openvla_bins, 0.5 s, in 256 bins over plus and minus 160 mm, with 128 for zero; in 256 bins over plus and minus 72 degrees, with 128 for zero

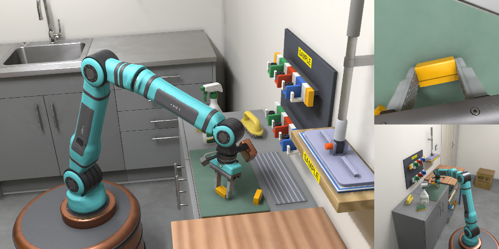R 126 231 1497, -5 91 40, -59 -35 72, 51. Base. Camera 1730, -5 -89 -46

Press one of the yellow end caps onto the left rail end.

148 61 144 153 147 112 95 128 128 128
